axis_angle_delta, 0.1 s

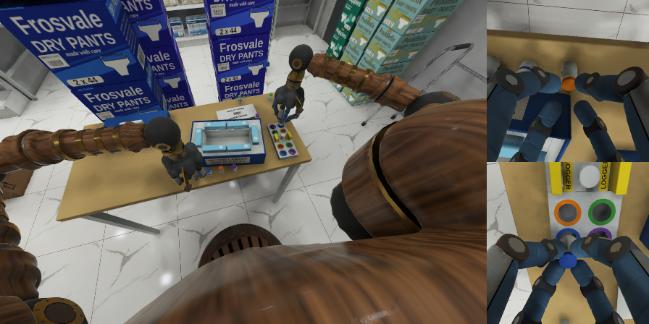R 588 -429 81, 0 0 -100, 82 57 0, 17, tips 0 -18 179, 18 0 180, 0 18 179, -18 0 180. L 454 63 82, 14 -1 -99, -68 73 -10, 29, tips 0 24 179, 24 0 179, 0 -24 179, -24 0 179. Base. Camera 98 -26 673, 47 -18 -86, -36 -93 0

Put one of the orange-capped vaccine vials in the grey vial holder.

right position: 0.0 0.0 -0.3; rotation: -0.87 0.49 0.00 0.5; gripper: 0.2; thumb: 0.0 0.3 -0.2; index: -0.8 0.0 -0.4; middle: 0.0 -0.7 -0.4; ring: 0.8 0.1 -0.4
left position: 0.1 0.0 -0.9; gripper: 2.9; thumb: 0.0 0.0 0.0; index: 0.0 0.0 0.0; middle: 0.0 -0.1 0.0; ring: 0.0 0.0 0.0
base: 0.0 0.0 0.0
